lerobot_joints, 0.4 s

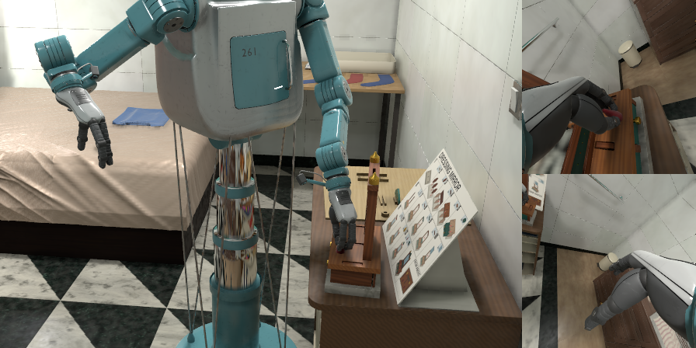R joints -43 33 71 123 76 -84 -22, 188 -540 395, 0 1 -100, 100 -1 0, 96, tips 15 -12 123, 21 106 124, 4 106 125. L joints 29 2 -61 59 1 -43 42, 450 -23 105, 1 0 -100, -93 38 -1, 10, tips 15 -34 124, 24 -58 125, 6 -60 125. Torso joints 555. Base. Camera 1310 -1065 832, -69 62 -38, 66 75 1
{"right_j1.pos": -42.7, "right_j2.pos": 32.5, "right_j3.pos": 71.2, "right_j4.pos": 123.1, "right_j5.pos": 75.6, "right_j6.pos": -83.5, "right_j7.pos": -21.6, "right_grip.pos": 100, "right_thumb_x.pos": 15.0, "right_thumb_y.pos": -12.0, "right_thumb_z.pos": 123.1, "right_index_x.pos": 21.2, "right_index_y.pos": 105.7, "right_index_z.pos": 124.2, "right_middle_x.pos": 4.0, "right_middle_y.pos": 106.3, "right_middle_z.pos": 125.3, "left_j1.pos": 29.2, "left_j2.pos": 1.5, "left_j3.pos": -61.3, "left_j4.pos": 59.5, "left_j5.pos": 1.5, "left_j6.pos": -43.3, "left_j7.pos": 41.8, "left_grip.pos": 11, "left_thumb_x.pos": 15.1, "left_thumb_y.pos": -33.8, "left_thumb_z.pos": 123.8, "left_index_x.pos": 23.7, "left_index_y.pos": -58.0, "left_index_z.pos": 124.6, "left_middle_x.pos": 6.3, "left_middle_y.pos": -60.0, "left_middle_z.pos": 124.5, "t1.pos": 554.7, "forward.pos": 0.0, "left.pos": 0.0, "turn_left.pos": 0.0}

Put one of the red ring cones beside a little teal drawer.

{"right_j1.pos": -42.8, "right_j2.pos": 32.5, "right_j3.pos": 71.4, "right_j4.pos": 123.1, "right_j5.pos": 75.7, "right_j6.pos": -83.6, "right_j7.pos": -21.5, "right_grip.pos": 100, "right_thumb_x.pos": 15.0, "right_thumb_y.pos": -12.0, "right_thumb_z.pos": 123.1, "right_index_x.pos": 21.2, "right_index_y.pos": 105.6, "right_index_z.pos": 124.3, "right_middle_x.pos": 4.0, "right_middle_y.pos": 106.3, "right_middle_z.pos": 125.3, "left_j1.pos": 28.9, "left_j2.pos": 2.0, "left_j3.pos": -61.1, "left_j4.pos": 60.9, "left_j5.pos": 1.2, "left_j6.pos": -44.1, "left_j7.pos": 41.8, "left_grip.pos": 8, "left_thumb_x.pos": 15.1, "left_thumb_y.pos": -33.8, "left_thumb_z.pos": 123.8, "left_index_x.pos": 23.8, "left_index_y.pos": -58.2, "left_index_z.pos": 124.7, "left_middle_x.pos": 6.3, "left_middle_y.pos": -60.1, "left_middle_z.pos": 124.7, "t1.pos": 554.3, "forward.pos": 0.2, "left.pos": -0.1, "turn_left.pos": 0.0}
